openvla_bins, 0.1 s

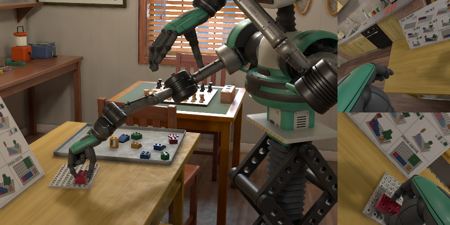R -277 195 1578, -2 96 27, -100 -3 2, 15, tips 15 26 124, 15 66 125, 7 45 62, -10 43 56, -22 42 51. L 20 -114 1177, -2 96 26, 96 -6 27, 96, tips 15 12 123, 21 -106 124, 4 -106 125, -13 -107 122, -28 -104 102. Base. Camera 637, 2 -97 -26

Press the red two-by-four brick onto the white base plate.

128 131 129 128 128 128 0 128 129 128 128 127 128 128 128 128 128 128 128 128 128 128 128 128 128 128 128 128 255 128 128 128 128 128 128 128 128 128 128 128 128 128 128 128 128 128 128
